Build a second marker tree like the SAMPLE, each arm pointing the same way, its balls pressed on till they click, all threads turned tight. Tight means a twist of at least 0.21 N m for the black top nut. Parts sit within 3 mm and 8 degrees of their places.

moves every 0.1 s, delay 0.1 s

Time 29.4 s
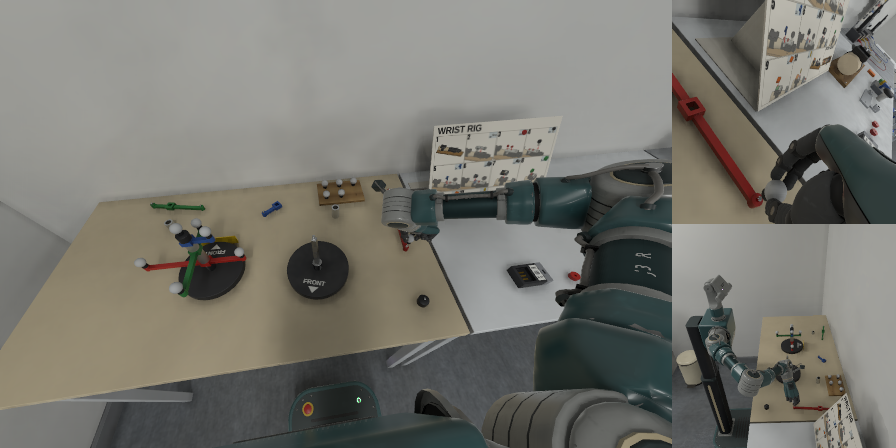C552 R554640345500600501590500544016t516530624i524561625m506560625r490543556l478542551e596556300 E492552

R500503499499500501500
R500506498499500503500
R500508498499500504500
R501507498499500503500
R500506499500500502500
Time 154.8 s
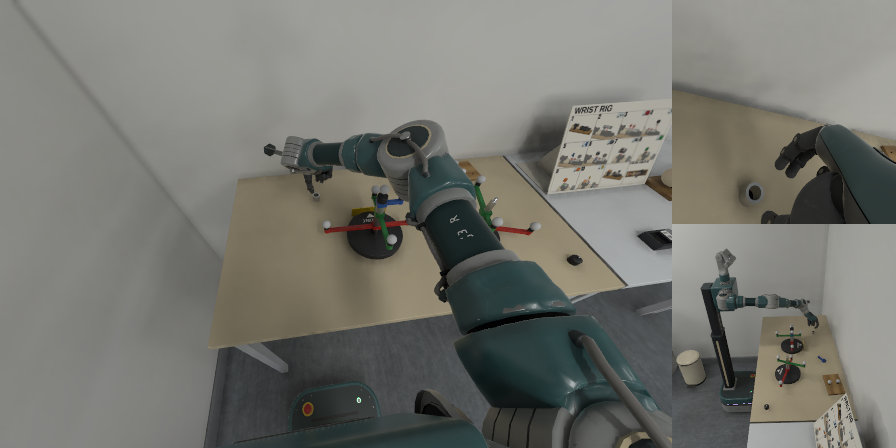C552 R483637398500600500541500591042t515518624i524576625m507575625r490540566l479539560e529556323 E492552

R498514501
R497522502
R497525502
R498524501
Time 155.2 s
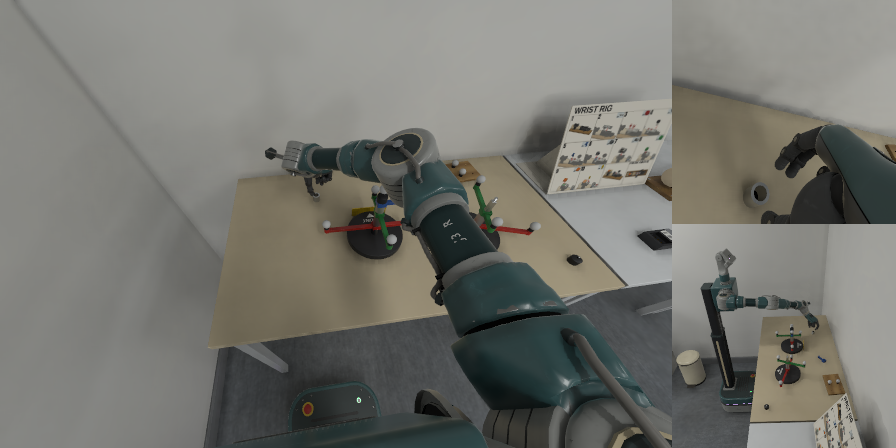C552 R482642399500600500541500591042t515518624i524576625m507575625r490540566l479539560e527560322 E492552

R499520500
R499515498
R499510498
hold
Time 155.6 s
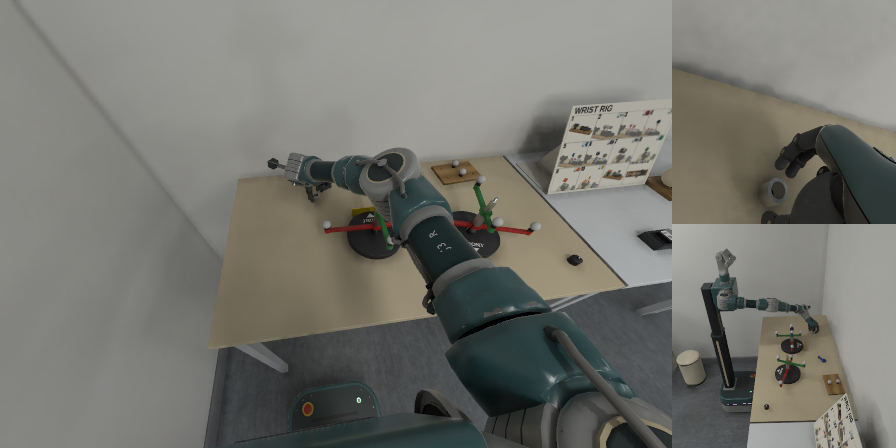C552 R482650400500600500541500591042t515518624i524576625m507575625r490540566l479539560e523567321 E492552

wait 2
R500499498
hold
Rt500505500i500496500m500496500
hold
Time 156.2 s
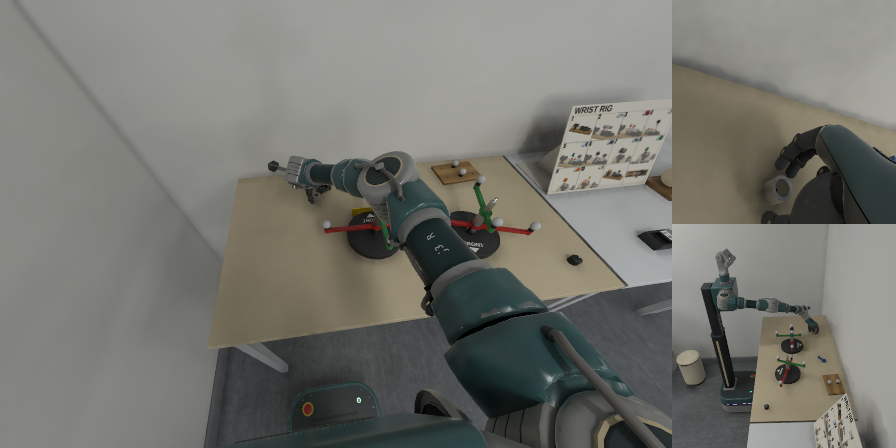C552 R482652400500600500541500591042t515518624i524575625m507575625r490540566l479539560e523568320 E492552

Rt500505500i500496500m500496500
Rt500504500i500496500m500496500
Rt500504500i500496500m500496500
Rt500504500i500496500m500496500
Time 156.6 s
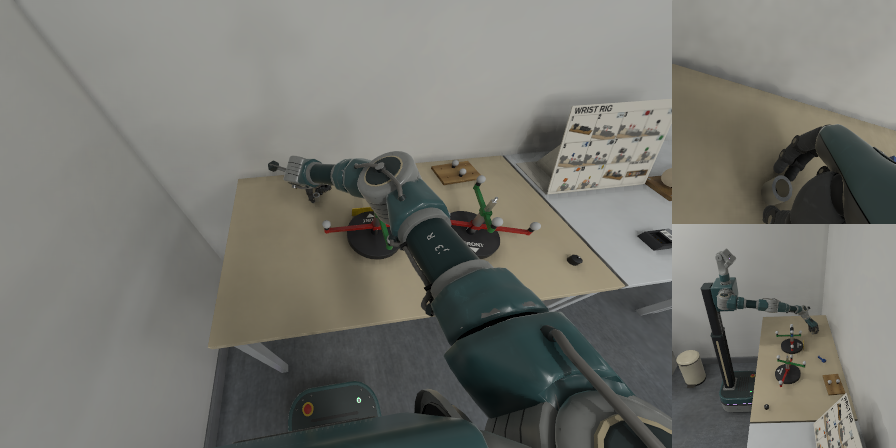C552 R482652400500600500541500591032t515523624i524571625m506570625r490540566l479539560e523568320 E492552

Rt500504500i500496500m500496500
Rt500505500i500496500m500496500
Rt500505500i500496500m500496500
Rt500500499i500496500m500500501
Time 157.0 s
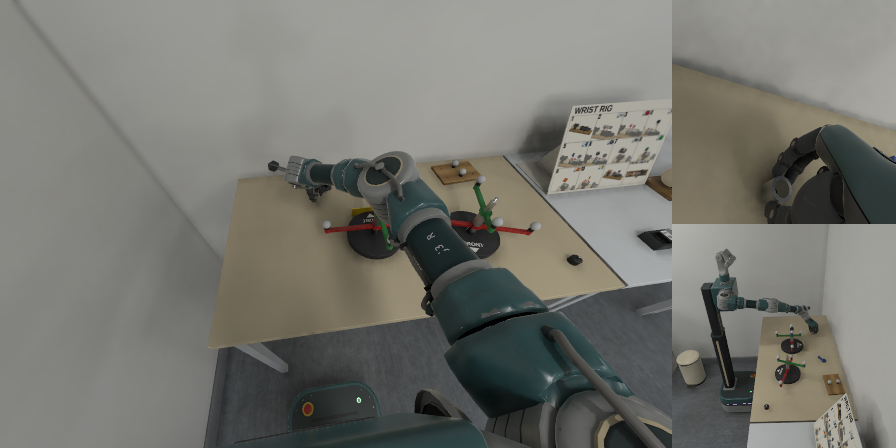C552 R482652400500600500541500591022t515528625i524565625m506565625r490540566l479539560e523568320 E492552

Rt500502499i499500500m500499500
Rt501510497i499497499m500496498r500501499l500500499
Rt502518495i499494498m499492497r500500497l500500497
Rt501516496i499493498l501500497
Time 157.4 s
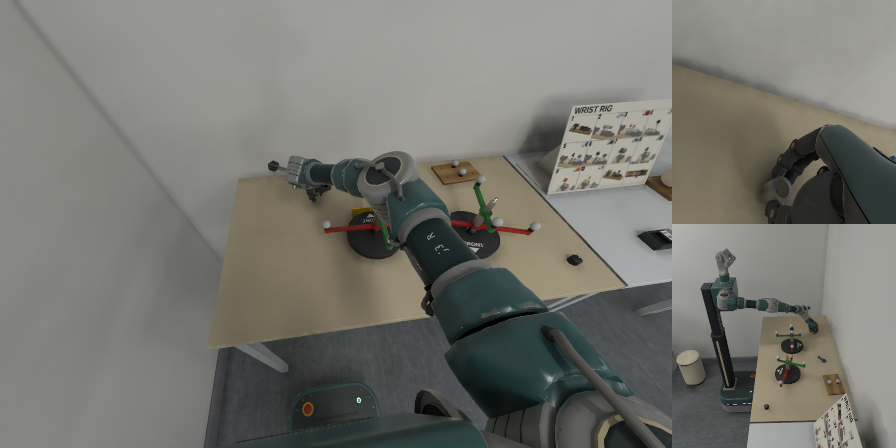C552 R482652400500600500541500591020t515529624i523564625m507564625r490540566l479539559e523568320 E492552

Rt501514496r500500497
Rm500493497r500500497l501501497
Rr500500497
Rt500513496r500500497l500500498
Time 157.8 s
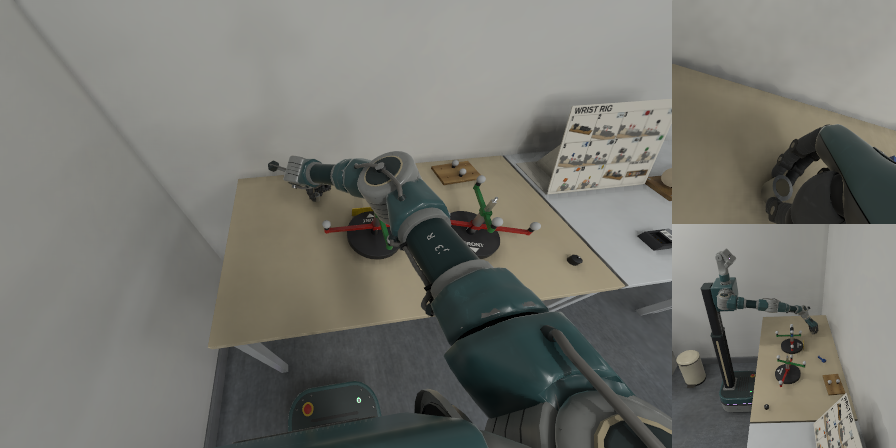C552 R482652400500600500541500591018t516531624i523564625m506564625r490540562l479539556e523568320 E492552

Rr500500497l500500498
hold
hold
Rt500514496i499492497r500501498l500501499
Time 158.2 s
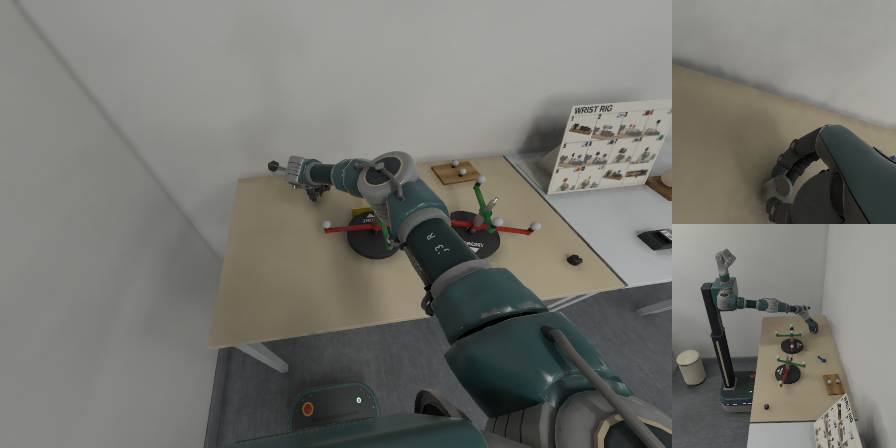C552 R482652400500600500541500591018t515531624i523564625m506564625r490540559l479540553e523568320 E492552

Rm500492497
Rt501515496l500501499
Rr499501499l500501499
Rt501516495i499493498
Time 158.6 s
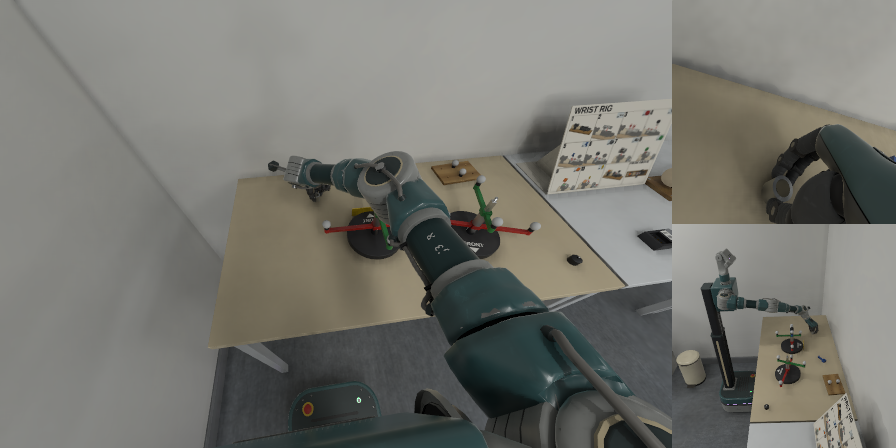C552 R482652400500600500541500591018t515531624i524563625m506564625r491541557l479541552e523568320 E492552

hold
R500497498r500502499
R501488497
R505477495500501500500
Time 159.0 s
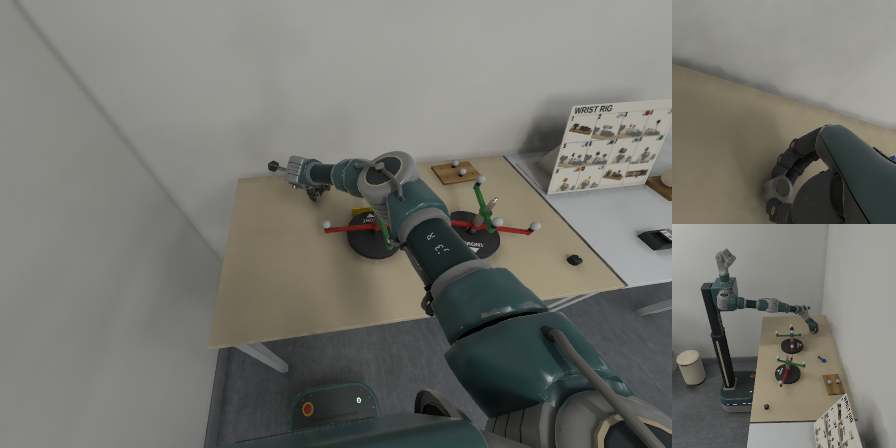C552 R482652400500600500541500591018t515531624i524563625m506564625r490542556l478541551e523568320 E492552

R513467490500502500500e527477507
R522460485500503500500t501517495i499492498e540471506
R528454481500503500500t501519493i499491497m500491496e546466504
R530451478499504500500t501520493i498490497
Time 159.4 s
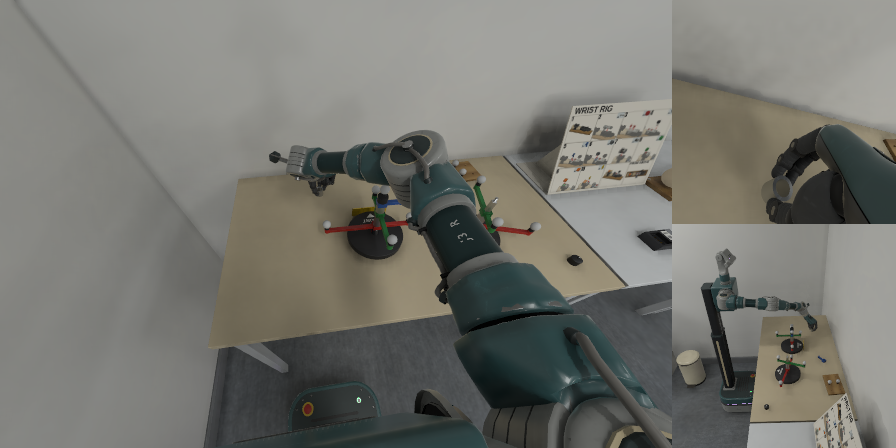C552 R487640397500600500543500590018t515531624i524564625m506564625r490543556l478541551e534558323 E492552

R531451475499505500500
R531452474499505499500m499490496
R531452473499505499500
R530452472499505500500
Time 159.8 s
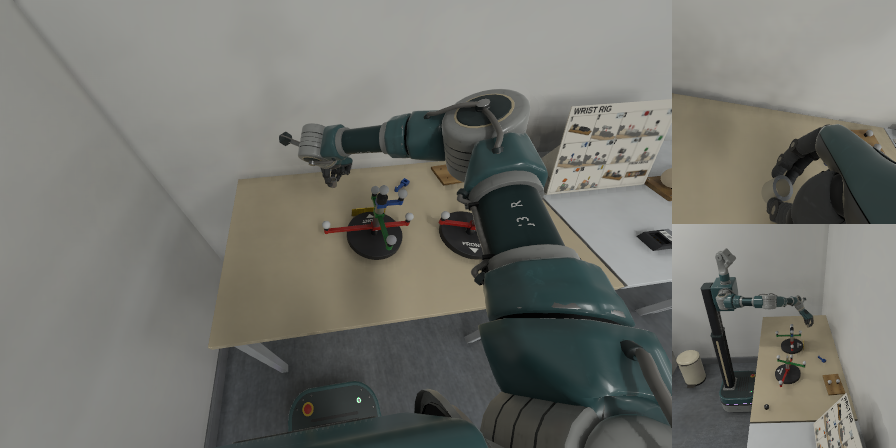C552 R499621388500600501548500588017t514531624i524564625m506564625r490543556l478541551e551544322 E492552

R530453471499505500500
R530454470499505500500
R528460470499505499500
R524468472499504499500
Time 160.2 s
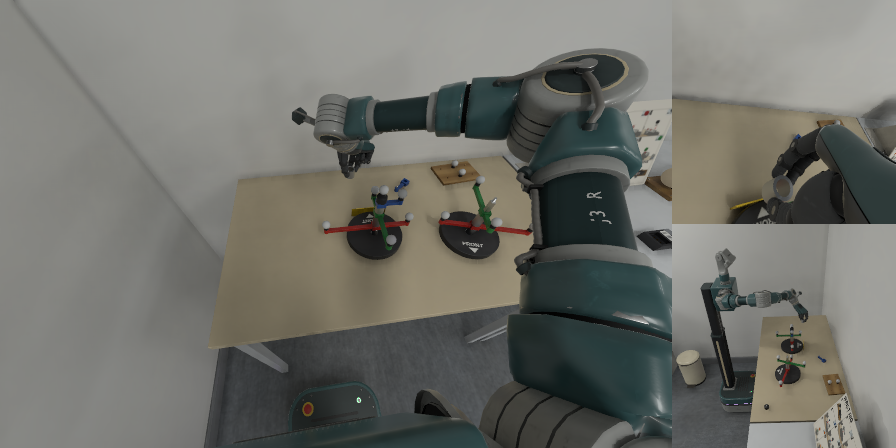C552 R511603377499600501554500584017t514531624i523564625m505564625r490543556l478541551e567532316 E492552

R517484478499503499500
R511497486499502500500
R505503492
R501502497500501500500
